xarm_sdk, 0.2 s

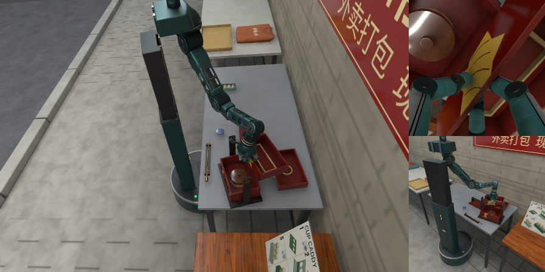R 265 -450 981, 25 5 -97, 95 16 25, 2, tips 0 -16 151, 5 3 151, -5 3 151. Base. Camera -34 -1213 2121, 6 65 -75, 97 -20 -10
arm.set_servo_cartesian([265.1, -449.6, 980.8, 165.3, -0.6, 99.4])
arm.set_gripper_position(10)
arm.move_thumb(0.0, -15.5, 151.2)
arm.move_index(5.3, 3.1, 151.5)
arm.move_middle(-5.2, 3.0, 151.4)
base.move(0.0, 0.0, 0.0)

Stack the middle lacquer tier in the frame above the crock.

arm.set_servo_cartesian([247.4, -463.6, 977.5, 164.1, -0.3, 93.0])
arm.set_gripper_position(237)
arm.move_thumb(0.0, 16.2, 129.9)
arm.move_index(-30.7, -18.0, 114.3)
arm.move_middle(30.1, -17.6, 113.3)
